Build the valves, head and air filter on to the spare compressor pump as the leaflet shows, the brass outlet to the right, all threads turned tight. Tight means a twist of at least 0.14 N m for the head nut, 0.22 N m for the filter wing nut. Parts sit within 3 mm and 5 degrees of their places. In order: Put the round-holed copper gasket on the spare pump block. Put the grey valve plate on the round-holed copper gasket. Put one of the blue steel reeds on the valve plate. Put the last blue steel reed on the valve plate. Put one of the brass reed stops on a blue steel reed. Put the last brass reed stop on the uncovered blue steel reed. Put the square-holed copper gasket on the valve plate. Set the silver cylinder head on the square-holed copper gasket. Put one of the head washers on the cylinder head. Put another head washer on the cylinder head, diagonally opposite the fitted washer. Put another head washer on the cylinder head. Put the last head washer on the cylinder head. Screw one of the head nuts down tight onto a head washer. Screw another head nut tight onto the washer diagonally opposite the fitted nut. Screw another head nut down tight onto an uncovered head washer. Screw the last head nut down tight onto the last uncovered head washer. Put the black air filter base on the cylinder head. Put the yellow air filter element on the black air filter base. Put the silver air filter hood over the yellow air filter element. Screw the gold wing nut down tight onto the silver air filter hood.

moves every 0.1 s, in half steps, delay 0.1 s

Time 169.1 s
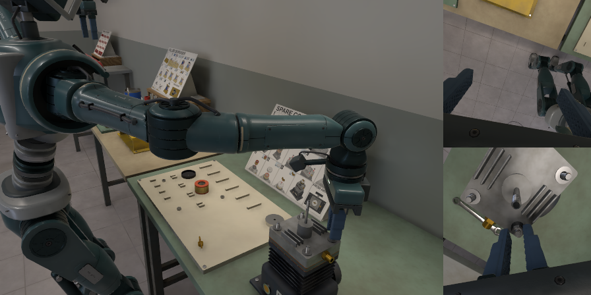C524 R554603380501600500504499600017e479546374 L371526580499600501559501420110e305488548

R500500500500386500500
R500500500500384500500
R500500500500384500500
R500500500500386500500
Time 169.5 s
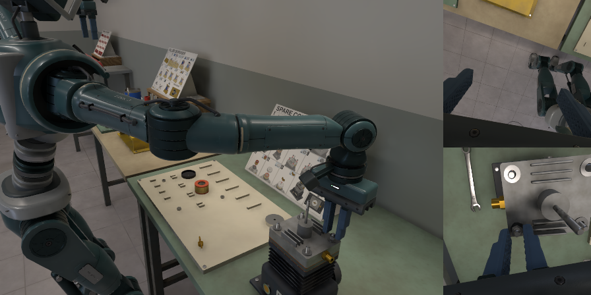C524 R554603380501600500429500571017e479546374 L371526580499600501559501420110e305488548

R500500500500384500500
R500500500500384500500
R500500500500386500500
R500500500500386500500
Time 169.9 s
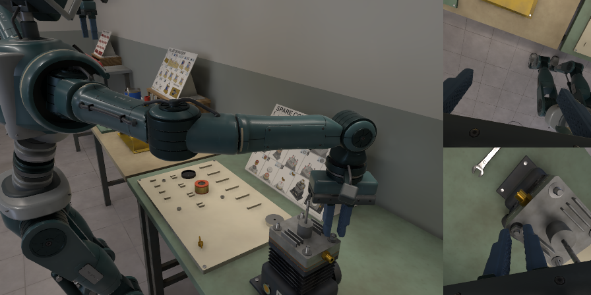C524 R554603380501600500400501496017e478546374 L371526580499600501559501420110e305488548

R500502500500390500500
R500508500500414500500
R500514500500444500500
R500512500500472500500
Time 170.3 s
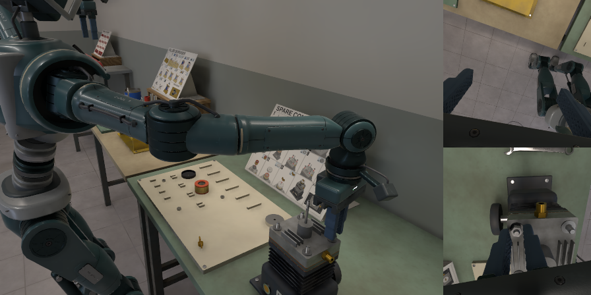C524 R554603380501600500429501430017e478546374 L371526580499600501559501420110e305488548

R500506500
hold
hold
R500500500500500500483
hold
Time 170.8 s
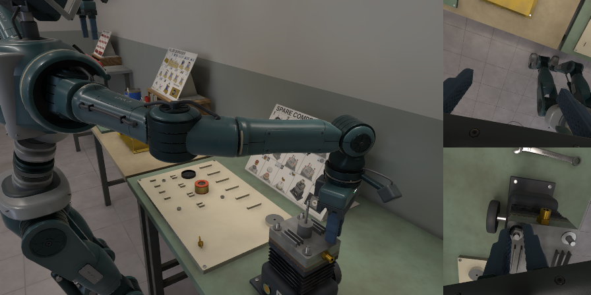C524 R554605380501600500438501422017e478547374 L371526580499600501559501420110e305488548

hold
hold
R500500500500524500500
R500500500500566500500e503490499
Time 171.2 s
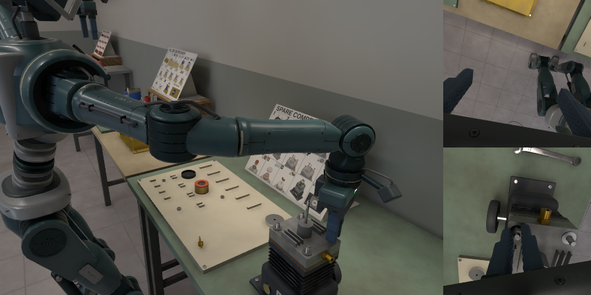C524 R554605380501600500438501421012e478547374 L371526580499600501559501420110e305488548

R500500500500600500500
R500500500500612500500
R500500500500612500500
R500500500500612500500
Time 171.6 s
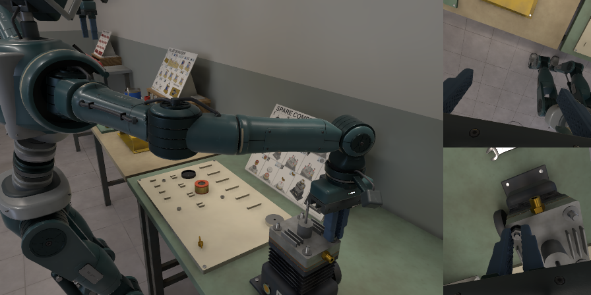C524 R554605380501600500404501471012e479546374 L371526580499600501559501420110e305488548

R500500500500614500500
R500500500500614500500
R500500500500612500500
R498500499500612500500
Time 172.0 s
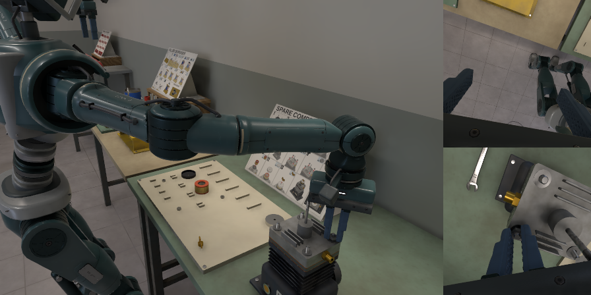C524 R554605380501600500408501540012e479546374 L371526580499600501559501420110e305488548

R498500499500612500500
R498500499500612500500
R500500500500612500500
R500500500500612500500
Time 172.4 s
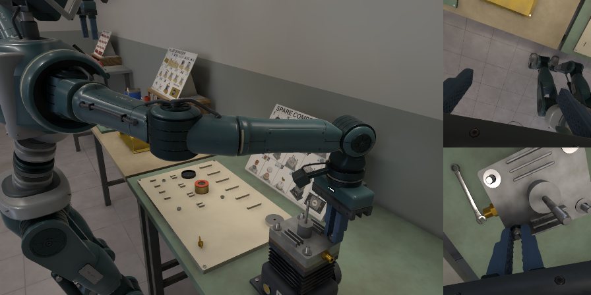C524 R554605380501600500474500597012e479546374 L371526580499600501559501420110e305488548

R500500500500614500500
R500500500500614500500
R500500500500612500500
R500500500500612500500
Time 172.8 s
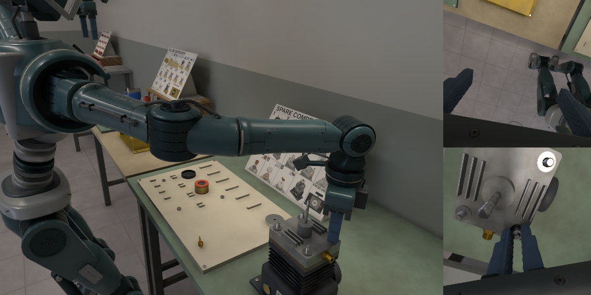C524 R554605380501600500552499586012e479547374 L371526580499600501559501420110e305488548

R500500500500614500500
R500500500500612500500
R500500500500612500500
R500500500500612500500e498496499
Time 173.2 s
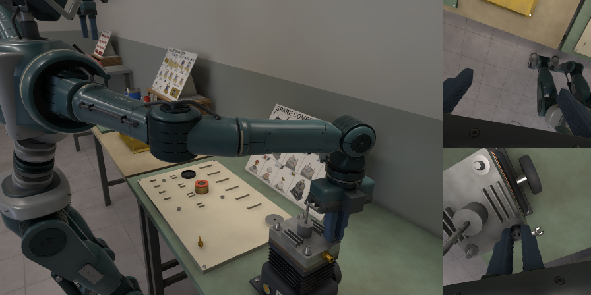C524 R554605380501600500598499522012e479547374 L371526580499600501559501420110e305488548

R500500500500614500500
R500500500500612500500
R500500500500612500500
R500500500500612500500
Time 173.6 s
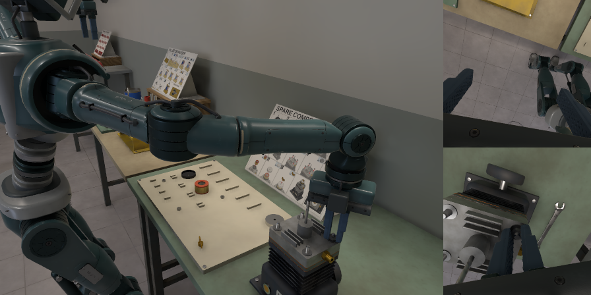C524 R554605380501600500583500445012e479547374 L371526580499600501559501420110e305488548

R500500500500588500500
R500500500500546500500
R500500500500514500500
hold
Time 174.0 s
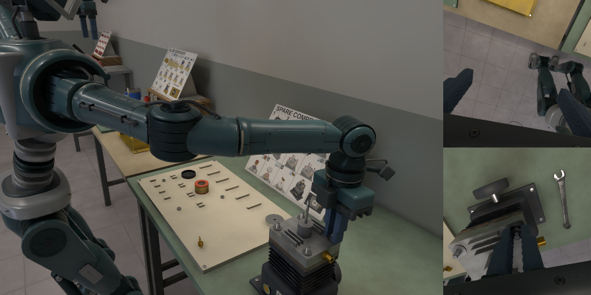C524 R554605380500600500539500408012e479547374 L371526580499600501559501420110e305488548

hold
R500500500500500500510
R500500500500500500505
hold
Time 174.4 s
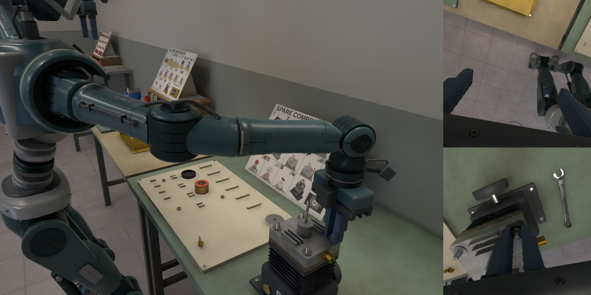C524 R554605380500600500537500407013e479547374 L371526580499600501559501420110e305488548

hold
R500496500500490500500
R500488500500476500500
R500484500500448500500
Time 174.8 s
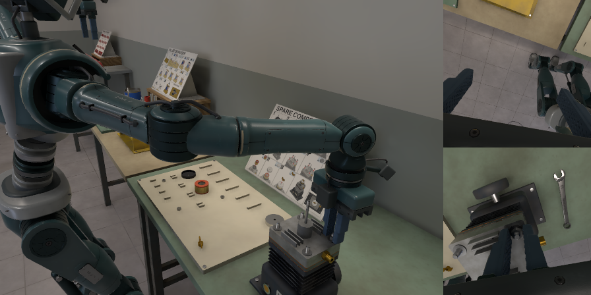C524 R554605380500600500539500408017e479547374 L371526580499600501559501420110e305488548

R500490500500416500500
R500498500500394500500
R500502500500386500500
R500500500500384500500
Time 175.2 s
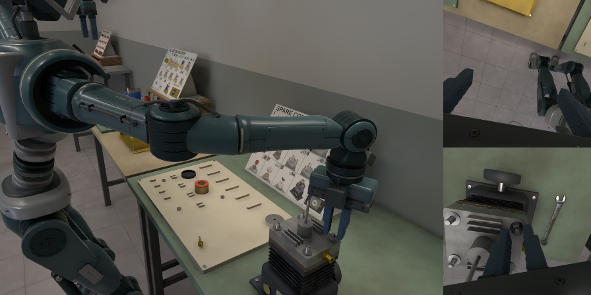C524 R554603380500600501586500449017e479546374 L371526580499600501559501420110e305488548

R500500500500384500500e503492499
R500500500500384500500
R500500500501386498500
R500500500500384500500
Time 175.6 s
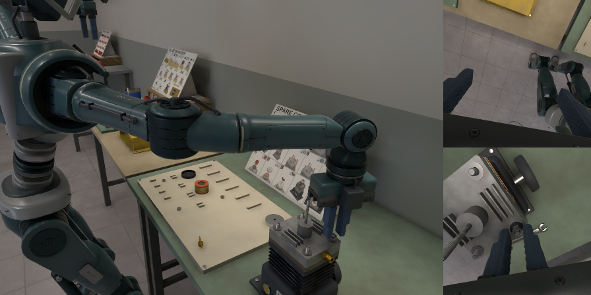C524 R554603380501600500596499529017e479545374 L371526580499600501559501420110e305488548

R500500500500386500500
R502500501500384500500
R500500500500384500500
R500500500500386500500
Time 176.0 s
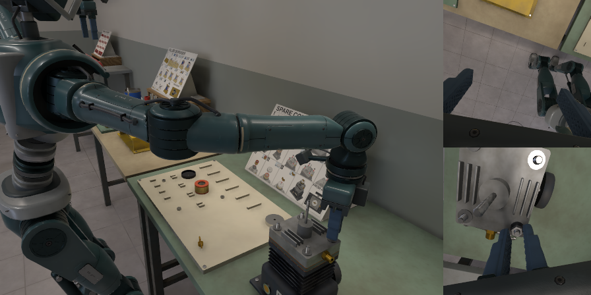C524 R554603380501600501544499590017e479546374 L371526580499600501559501420110e305488548

R500500500500386500500
R500500500500384500500
R500500500500384500500
R500500500501386498500
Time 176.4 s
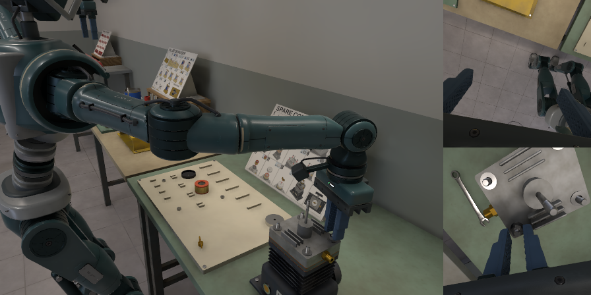C524 R554603380500600500464500593017e479546374 L371526580499600501559501420110e305488548

R500500500500386500500
R500500500500384500500
R500500500500384500500
R501500498500384500500
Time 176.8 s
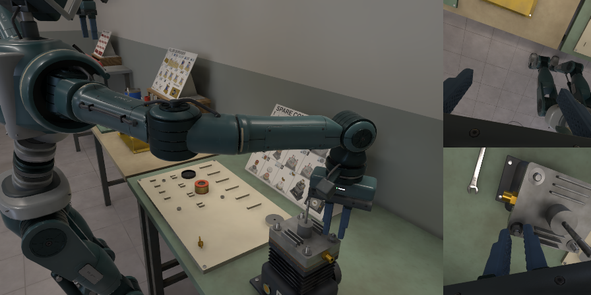C524 R554603380501600500411500546017e479546374 L371526580499600501559501420110e305488548

R500500500500386500500
R499500502500384500500
R500500500500384500500e501492498
R500504500500400500500
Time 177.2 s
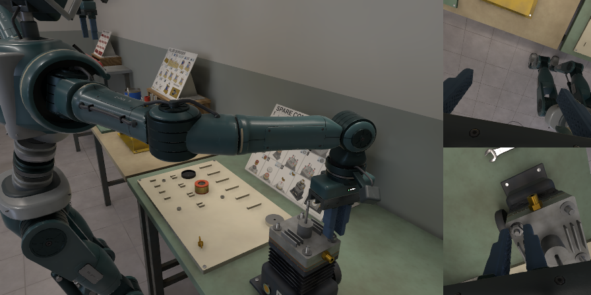C524 R554603380501600500410501456017e478546374 L371526580499600501559501420110e305488548

R500512500500430500500
R500516500500460500500
hold
R500502500
